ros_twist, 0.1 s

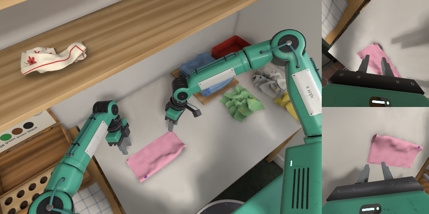R 561 13 86, -7 25 -97, -47 85 25, 37. L 580 234 88, -36 -3 -93, 70 -67 -24, 37. Base. Camera 134 279 938, 52 -26 -81, -53 -84 -7

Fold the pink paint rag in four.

right_twist: {linear: {x: -0.088, y: 0.061, z: 0.000}, angular: {x: -0.23, y: -0.12, z: -0.32}}
right_gripper: {position: 0.037}
left_twist: {linear: {x: 0.000, y: -0.054, z: 0.006}, angular: {x: -0.11, y: -0.22, z: -0.53}}
left_gripper: {position: 0.037}
cmd_vel: {linear: {x: 0.000, y: 0.000}, angular: {z: 0.00}}
